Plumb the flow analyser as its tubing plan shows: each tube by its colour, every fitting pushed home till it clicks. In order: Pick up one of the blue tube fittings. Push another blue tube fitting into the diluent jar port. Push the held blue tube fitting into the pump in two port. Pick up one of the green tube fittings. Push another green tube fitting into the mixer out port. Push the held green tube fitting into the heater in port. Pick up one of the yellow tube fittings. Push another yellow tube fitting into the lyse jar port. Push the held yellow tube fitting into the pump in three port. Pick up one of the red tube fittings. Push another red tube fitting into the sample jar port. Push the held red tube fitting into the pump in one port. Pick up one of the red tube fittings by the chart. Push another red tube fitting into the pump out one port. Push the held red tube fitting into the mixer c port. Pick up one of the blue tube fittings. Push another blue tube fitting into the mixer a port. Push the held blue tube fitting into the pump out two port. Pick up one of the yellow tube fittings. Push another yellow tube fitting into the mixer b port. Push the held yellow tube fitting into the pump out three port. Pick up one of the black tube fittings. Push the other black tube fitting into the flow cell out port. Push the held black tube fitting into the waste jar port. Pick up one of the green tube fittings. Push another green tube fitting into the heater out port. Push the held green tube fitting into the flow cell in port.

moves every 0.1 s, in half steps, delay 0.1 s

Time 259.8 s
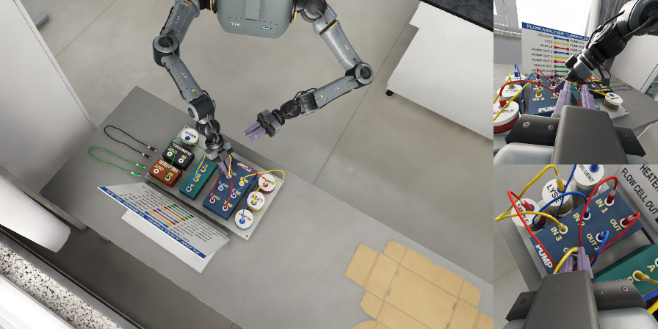C564 R495854410535582454421500439011e434792506 L512831438420500440440500580020e632836520

R498514502
R496516502500502500500
R496520504
R494524504
R494528504
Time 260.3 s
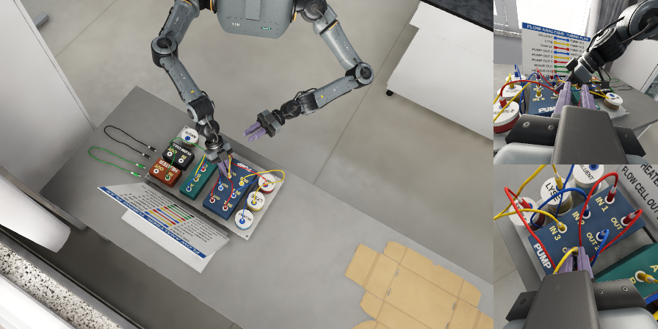C564 R495855410536581453420500439011e432794507 L512831438420500440440500580020e632836520

R494530506
R494528506
hold
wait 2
R496512502502500502500
R498502500500500500513
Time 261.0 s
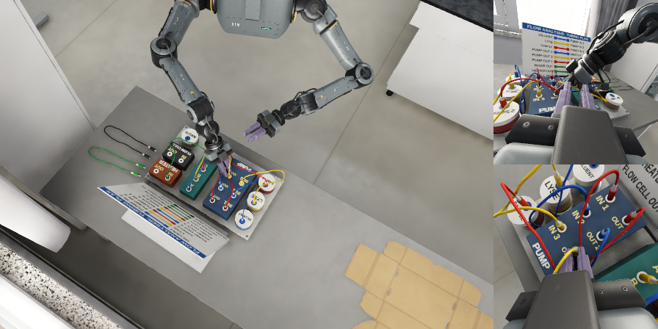C564 R495856410536581453421500439011e432794507 L512831438420500440440500580020e632836520

R500500500
hold
hold
R498500500 L500500502
R496492504 L494500506496500496500
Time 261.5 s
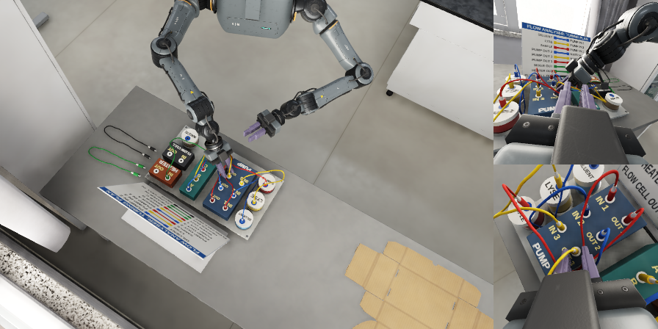C564 R495856410536581453421500439024e432794507 L512831439420500440440500580020e632836520

R492480510500500500497 L484502509492500494500
R487460515 L476500511492500492500
R483440519500500498500e470464513 L472500513490500490500
R479416521500498496500 L467500517484500489500
R477396521500496494500 L457500524479500485500
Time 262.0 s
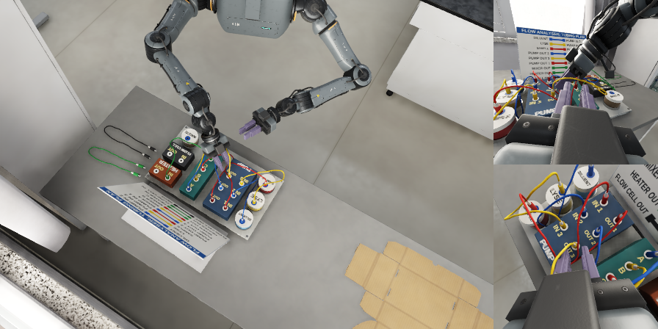C564 R491842414537580453421501439021e425787510 L506831442420500440440513579020e629838518

R477378517498492492500 L449500528477498483500
R476368513496486490500 L445500530475498481500
R476368511490476494500e485440523 L441500532473500479500
R474376509482466501500e485440525 L437500534471500477500e457508476
R466402513472456509500 L435500537469498477500e453508476
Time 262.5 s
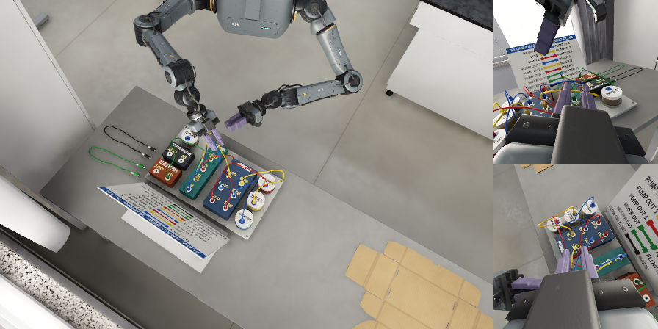C564 R484807418550574454434498425021e419772516 L490831451421500439445544572020e619841513

R455436518465448515500 L435498537469498477500
R441476524459442520500 L435500537471500477500
R431506527453440522500 L435502537471500477500
R425526529451440524500 L435500537469498475500
R421536531449442524500 L435500537469498475500
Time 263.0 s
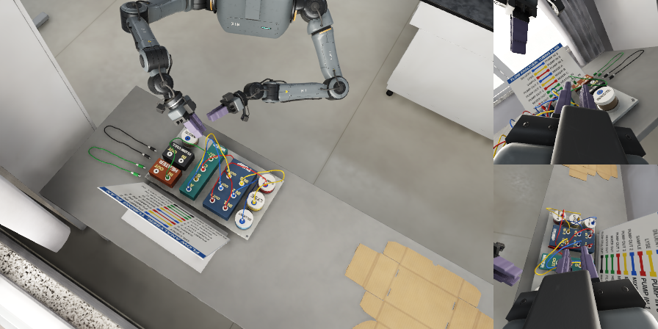C564 R468801425561566456485455412021e404771527 L472831461421500438458574553020e603844507

R421538531447442524500 L435500535471498477500e437498478
R421538531447442524500 L435500535471500477500
R421536529445444524500 L435500533471500477500
R419538529445446524500e460510548 L437502530471498477500
R419540531445448526500e466504545 L437502528471498477500
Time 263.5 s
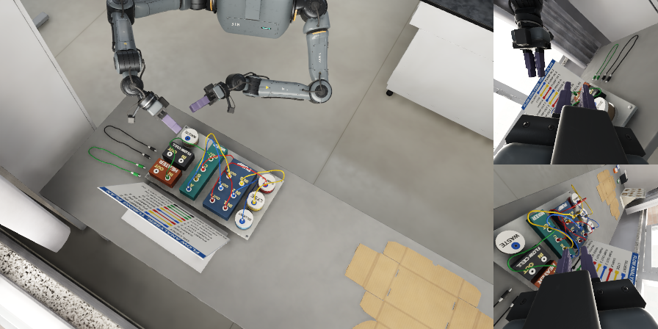C564 R445812433569559459539421453021e389777541 L454831470422500438477593529020e585843502

R419538531443450528500 L437502522473500479500
R419538529443452530500 L438504510477500481500
R419538529441452530500 L442506502479498483500
R423546527441452532500 L446508496481500487500
R427552527441454532500 L450510490486500489500
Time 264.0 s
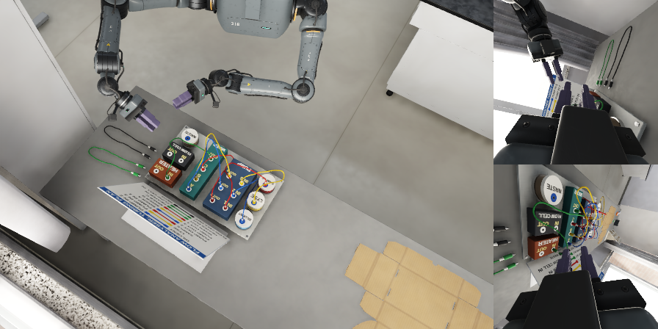C564 R423823442572557460568431523021e383778551 L437833472422500437494600507020e568839500

R439560522443454532500 L455512484490500490500e456484498
R449572518443454532500e490526508 L459512480494500492500
R455586516445456530500e490540502 L469508479496500496500
R459596516449460528500e494544498 L477506485498500498500
R464592513457466524500e494536496 L484508489498500498500
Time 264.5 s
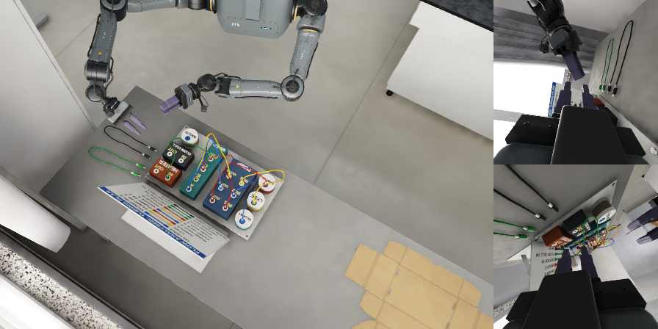C564 R408845447572557460560478577021e380786553 L427835468422500437500600501020e558836501

R466584513467474519500e500536494 L488506488
R474562509478482513500 L492502492
R482542507488490506500
R492520502494496504500
hold
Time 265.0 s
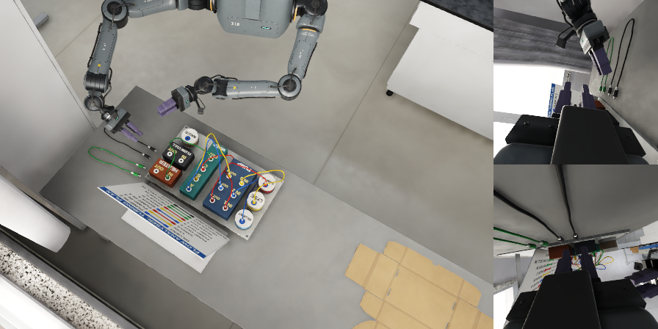C564 R402860449572557461548500587021e380792551 L425836466422500437500600500020e556835501

R500500500
L500500500
R502500498
R510504496
R520508489
R533514483
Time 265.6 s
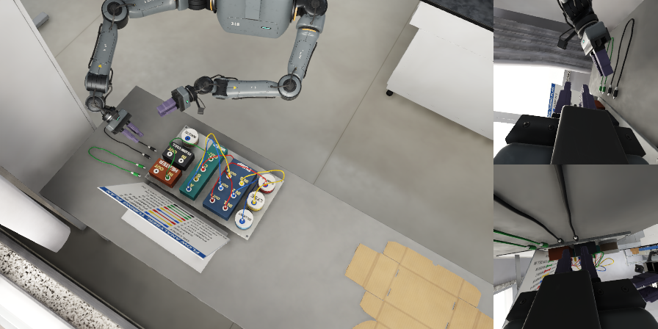C564 R404861448571558460549500587021e380793550 L425836466422500437500600500020e556836501

R545520476500502498500
R543524478
R535524483
R522522489
R510520494
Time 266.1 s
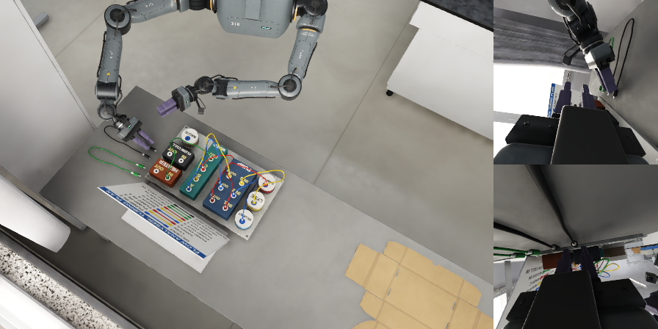C564 R414867443572557460549499587021e383797546 L425836466422500437500600500020e556836501

R504514498
R502508500
hold
hold
R500500500500500500479
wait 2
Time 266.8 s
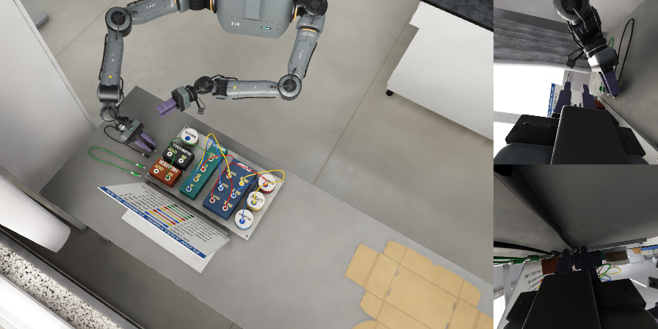C564 R415869443572557460549499587021e383798545 L425836466422500437500600500020e556836501

hold
hold
hold
R500498500
R500486500
R500472502500502502500
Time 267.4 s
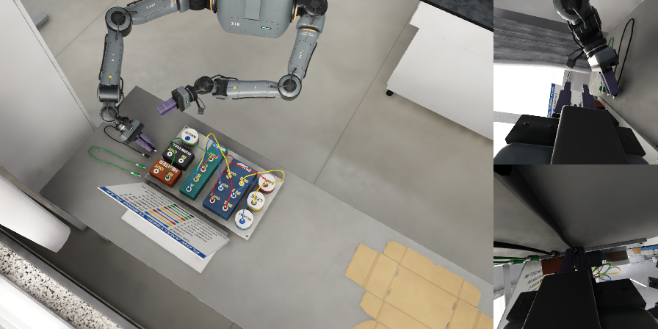C564 R415869443572557460549499587011e383797545 L425836466422500437500600500020e556836501

R498452508500508502500
R497436518500512500500
R497432534500518500500
R498434548500522500500
R498436556500524500500
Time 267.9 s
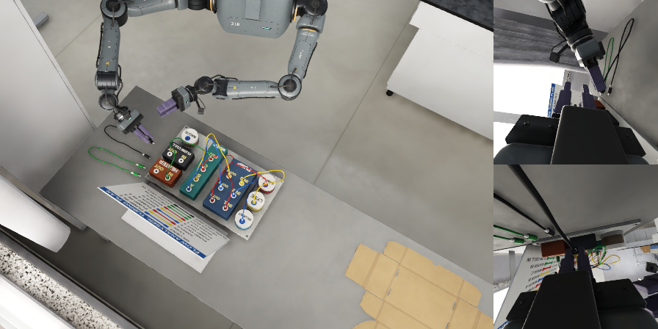C564 R414853448566558451560500580011e376791562 L425836466422500437500600500020e556836501

R500436558500524500500
R500440556500522500500
R498444550500520498500
R499458538500516498500
R501474524500510500500
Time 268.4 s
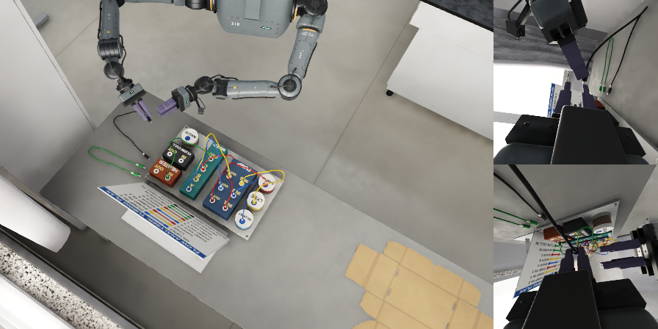C564 R414837463554557438576500565011e372794584 L425836466422500437500600500020e556836501

R500486512
hold
hold
hold
L494500496
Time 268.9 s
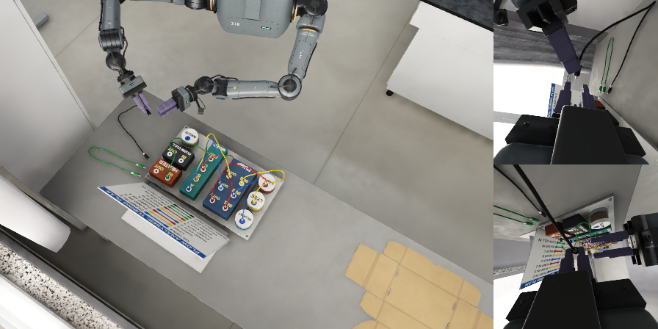C564 R414834466552557436577500563011e371795586 L425836466422500437500600500020e556836501

L486500489
L479500483
L475498481
L475498481
L479500483
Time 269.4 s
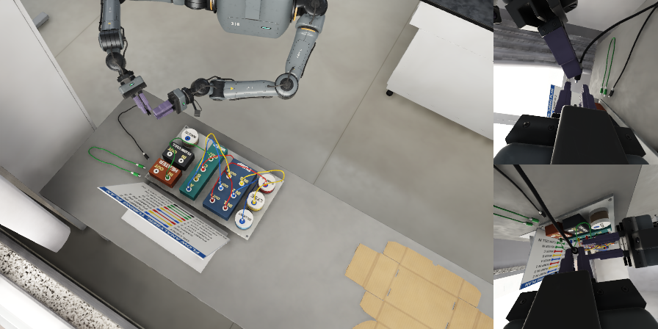C564 R414834466552557436577500563011e371795586 L420836462423500437500600500020e551835503

L486500489
L492500492
hold
hold
L500500500500500500480
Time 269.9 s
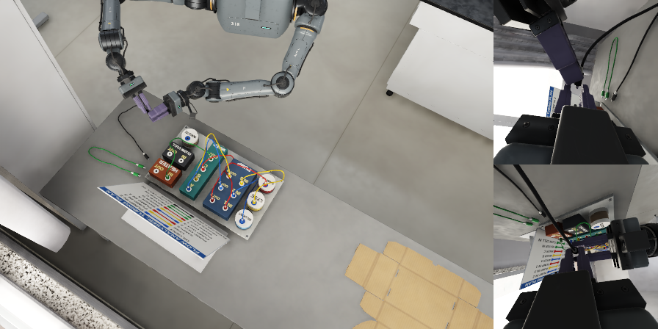C564 R414834466552557436577500563011e371795586 L417836460422500437500600500020e549834503

hold
hold
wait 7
R500500500500500500510
hold
hold
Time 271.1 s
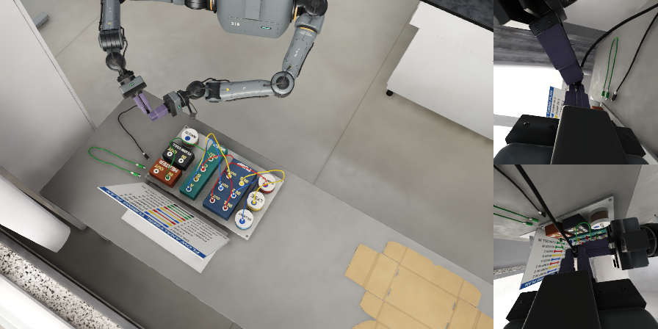C564 R414834466552557436577500563011e371795586 L417836460422500437500600500004e548834503

hold
hold
hold
R496498504
R490490510
R482484511
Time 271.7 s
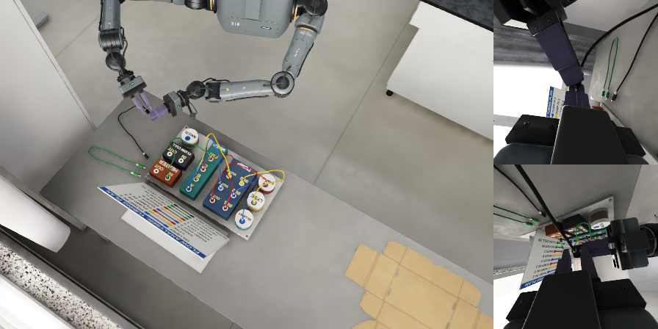C564 R413834466552557436577500563021e371795588 L417836459422500437500600500004e549834503

R472484505500498500500
R463494483500494500500
R462510451502490500500
R463522429500488500500
R463532423500488500500e515470411
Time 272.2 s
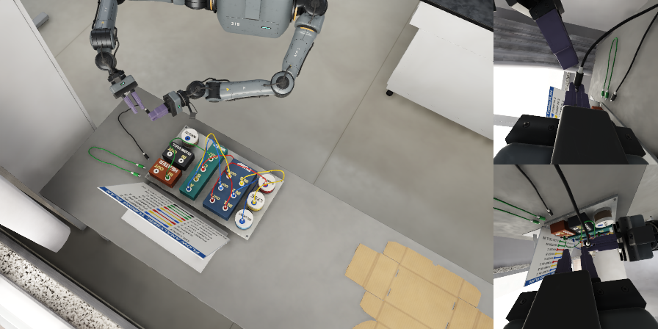C564 R405833461556557440574500568021e372792578 L417836460423500437500600500004e548834503

R469548431500486500500e519476411
R478562445500486502500
R486578460500488500500
R495586470498490500500
R497578480498490500500
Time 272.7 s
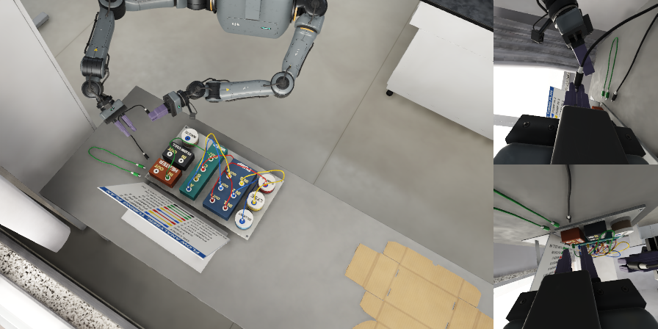C564 R398850445563557448564500577021e378792556 L417836459423500437500600500004e548834503

R497554486500494500500
R498530492500498500500
R500512498
hold
hold
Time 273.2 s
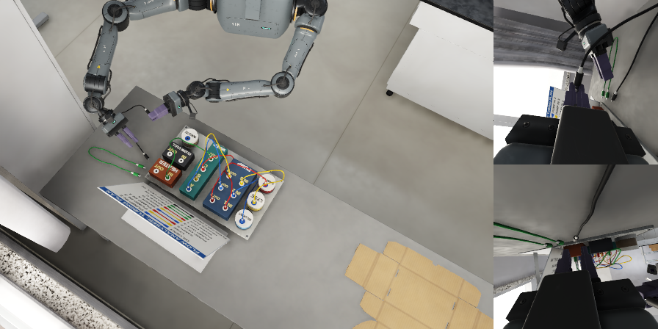C564 R398860442565557450561500579021e380795551 L417836460422500437500600500004e548834503

hold
R508504494500504500500
R517508485500512500500
R531514479500520500500
R541518472500524500500
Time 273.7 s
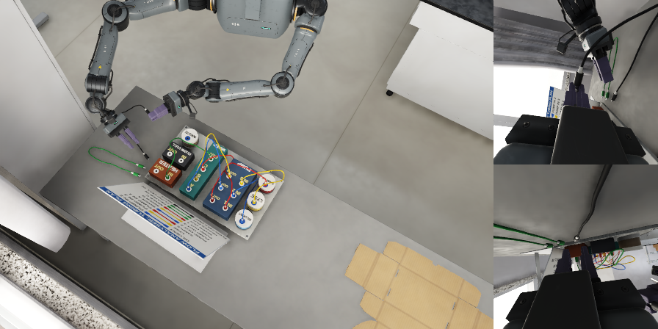C564 R401861440562557446566500575021e379797552 L417836459422500437500600500004e549834503

R539520472500522500500
R531522477500518500500
R519522483500512500500
R510522492
R504514496
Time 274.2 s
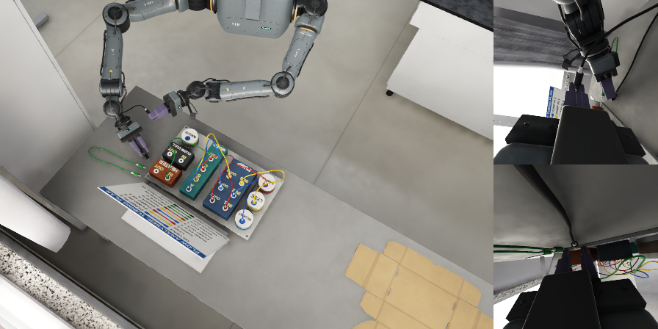C564 R409867434552557437577499564021e380800551 L417836459422500437500600500004e548834503

R500508498
hold
hold
R500500502500500502479
hold
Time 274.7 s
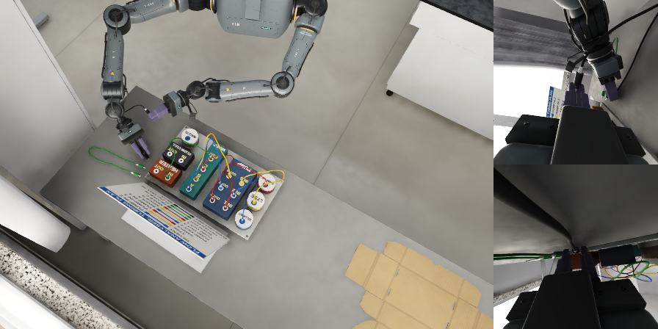C564 R409869434552557437577500564021e380800551 L417836460422500437500600500004e548834503

R500500500500500500500
hold
hold
hold
hold
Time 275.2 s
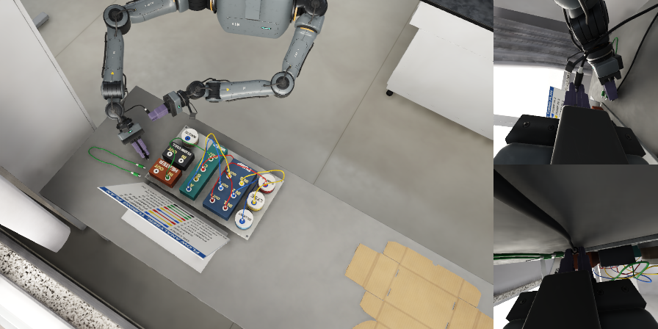C564 R409869434552558437577500564011e380800551 L417836460422500437500600500004e549834503

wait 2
R500484500502502498500 L506496502504500504500
R500468500506506494500 L514490501508500506500
R500450500514512487500 L520486503510500510500
R502436500521520481500 L526482503512500512500
R504426500529530473500 L534476503519500515500
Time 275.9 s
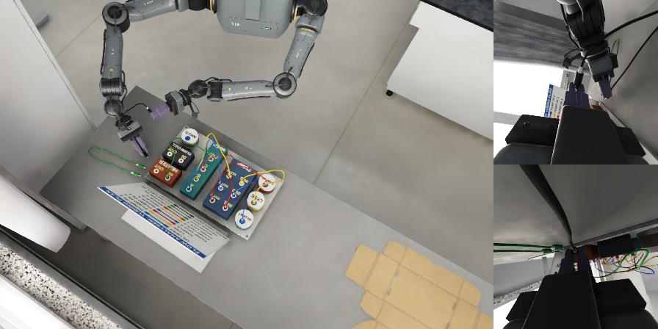C564 R409861434552558437581490558011e379796553 L420834460422500437495600507004e553836503

R506422500537540467500 L538470505523500519500
R506426500541544462500 L544468506525500521500
R506430500542546460500e506470494 L552464508529502523500
R508432498544548460500 L556462508531502525500
R508430498542550460500 L556462506531500527500e544524506
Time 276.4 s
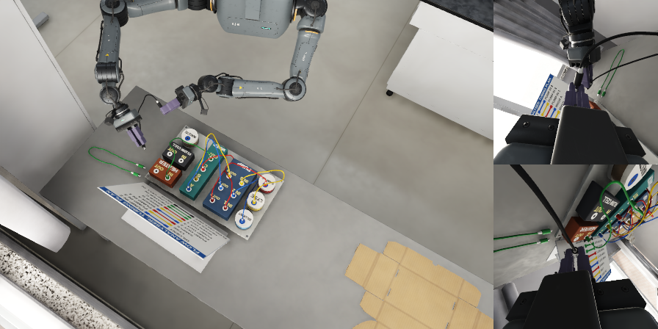C564 R411840434548564440584447511011e380789552 L433825462422500437476592531004e565843503

R508432500542550460500 L554466502531500527500
R508432502543552462500 L552472500533502525500
R508432500541552462500 L550480496533502525500
R510436500541552462500 L550486490533500527500
R520448499541554464500 L547496482531500527500
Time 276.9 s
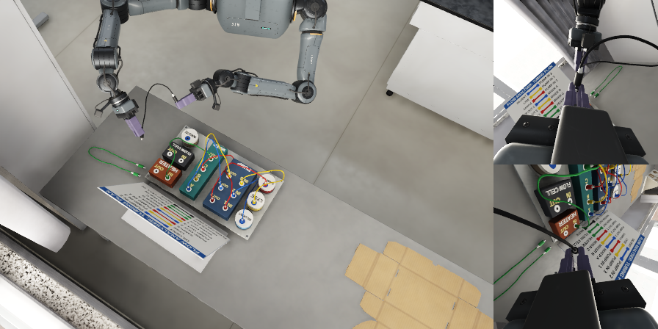C564 R413821434544570444549429450011e383782547 L448817462422501438456569557004e575851508

R530464499539554464500 L545506476531502525500
R544484496537556465500 L543518468533502525500
R556500496539558466500 L541528462533502525500
R558516498539558466500e517502473 L538534460531500525500
R554528496537558467500e513506479 L536534461529500523500
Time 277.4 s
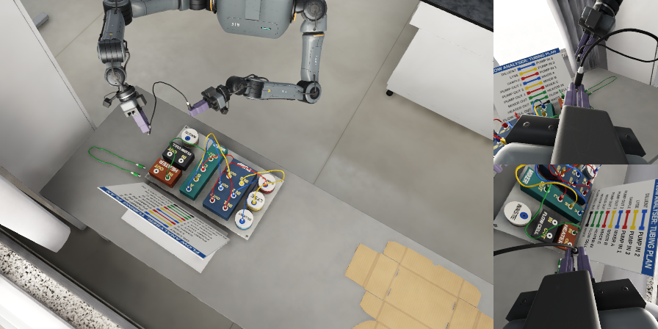C564 R424815433539576448489448415011e388781540 L460821454421500439443536574004e582859515

R542544498535558467500 L531532463527500521500
R532556499535558469500 L527532467525500519500
R522570499531556471500 L521524473521502515500
R514582499527552473500 L517518477516500511500e510502504
R506584502521540479500 L513514483512500510500
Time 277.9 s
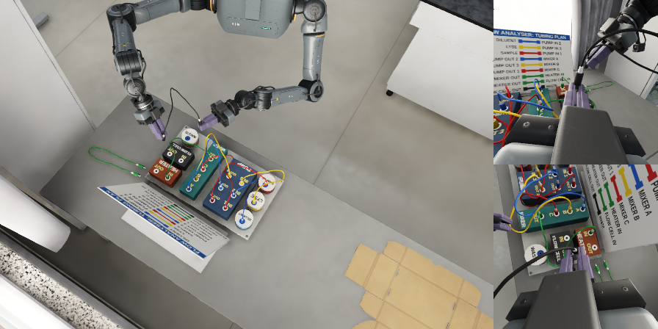C564 R434831433535581453434486427011e390789536 L468829445420500439440507579004e585862519

R504576502515528485500 L510512490508500508500
R502558500508514492500 L506508494504500504500
R500538500502504498500
R498518500500502500500
R500506500
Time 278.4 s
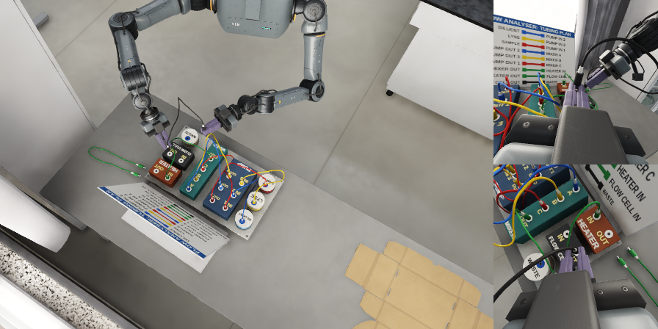C564 R434847433535582454421500439011e390795536 L470831443420500439439500580004e586863519

hold
hold
R500500500
hold
hold
R500510500
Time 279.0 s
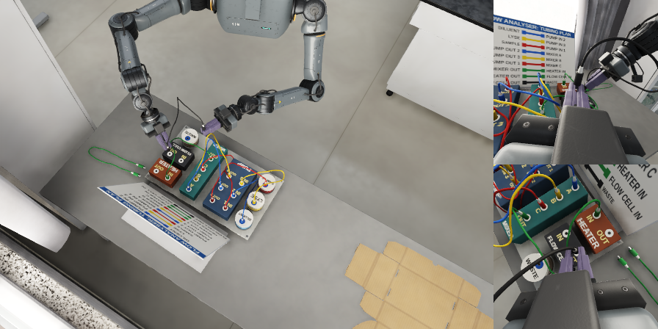C564 R435847433535582454421500439011e390796536 L470831443420500439439500580004e586863519

R500522500
R500528500
R500526502
R500520500
R500514500
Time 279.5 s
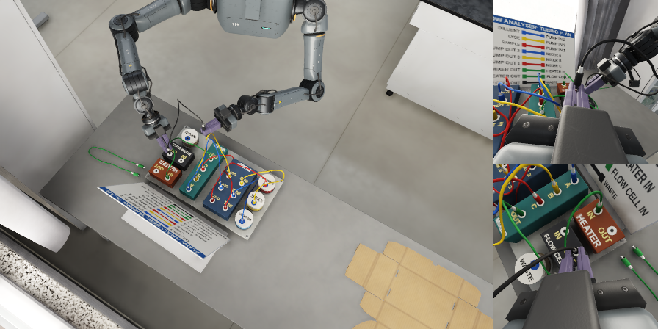C564 R435853433535582454421500439011e389798536 L470831443420500439439500580004e586863519

R498516502e496500502
R498518504502500500500
R496522506
R496526508
R496530508
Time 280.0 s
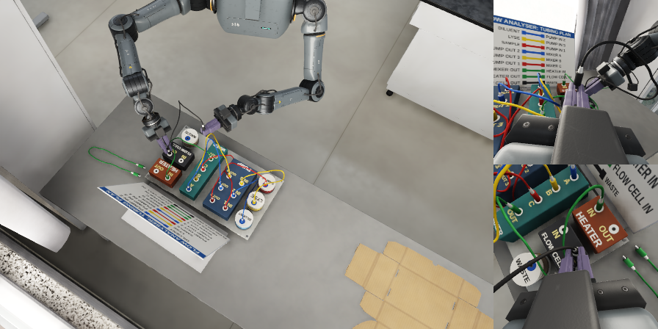C564 R434855433536581453421500439011e389799537 L469831442420500439439500580004e586863519

R494534510
hold
hold
hold
R498512504504500502500
R500502502502500500513
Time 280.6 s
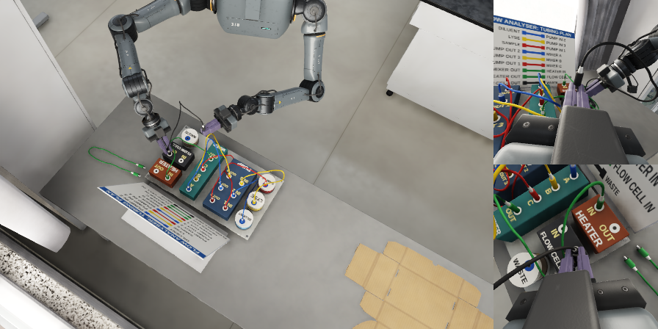C564 R434857433536580453421500439011e388800538 L470831442420500439439500580004e586863519

R500500500
R500500500500500502500
hold
hold
hold
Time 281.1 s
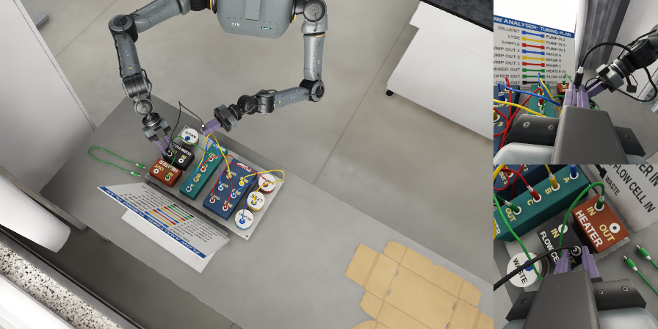C564 R434857433536581453421500439024e388800537 L469831443420500439439500580004e586863519

R500498500
R496490504
R492478510
R491458518
R493440524
R505422526
